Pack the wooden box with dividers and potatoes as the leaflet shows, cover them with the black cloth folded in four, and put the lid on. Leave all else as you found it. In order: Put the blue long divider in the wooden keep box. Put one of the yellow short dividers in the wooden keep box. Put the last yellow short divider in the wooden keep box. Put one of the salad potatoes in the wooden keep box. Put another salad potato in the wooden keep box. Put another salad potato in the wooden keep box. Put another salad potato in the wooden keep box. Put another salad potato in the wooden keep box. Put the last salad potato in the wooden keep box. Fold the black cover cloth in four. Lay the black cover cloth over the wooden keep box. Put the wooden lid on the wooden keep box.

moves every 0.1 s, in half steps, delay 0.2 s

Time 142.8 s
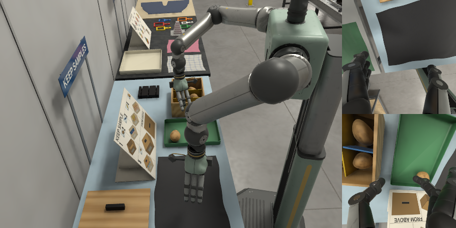C537 R506726569505599488534487407063t500459645i523602629m500540647r477603629e552623619 L518706419501600500522499598126t500576645i523426647m500426647r477426647e558580384

R475502403500456500500t500499500m500501500e447494398
R477502409498460501500e456496403
R481502426498466501500
R492500460498480501500
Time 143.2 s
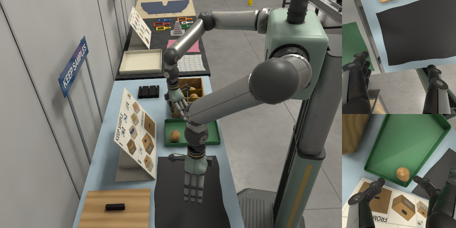C537 R500727547509599490565486425064t500458645i523602629m500540647r477603629e541622597 L518706419501600500522499598126t500576645i523426647m500426647r477426647e558580384

hold
R503498503
hold
hold
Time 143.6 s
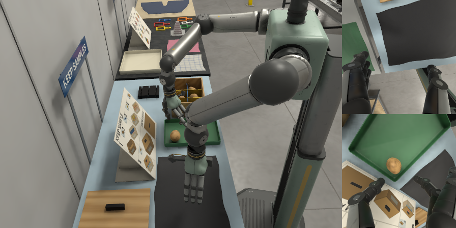C537 R498727539510599491574486434065t500458645i523602629m500540647r477603629e539622592 L518706419501600500522499598126t500576645i523426647m500426647r477426647e558580384

hold
R500524500500488500500
R500552503500478500500
R500566503500476500500
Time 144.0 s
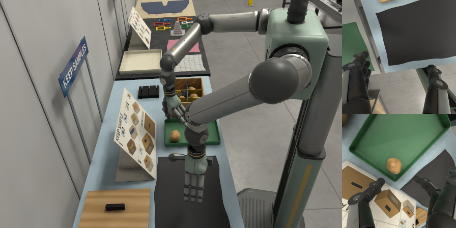C537 R497728539510599491574486435065t500458645i523602629m500541647r477603629e539623590 L518706419501600500522499598126t500576645i523426647m500426647r477426647e558580384

R497566503500478500500
R500562503501484502500
R503554503
R504550502
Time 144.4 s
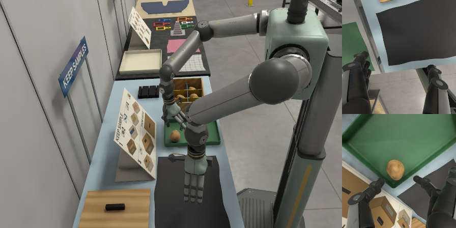C537 R497742539513599493584486448065t500458645i523602629m500541647r477603629e538631583 L518706419501600500522499598126t500576645i523426647m500426647r477426647e558580384

R503544503
R503526500
R503508500
hold
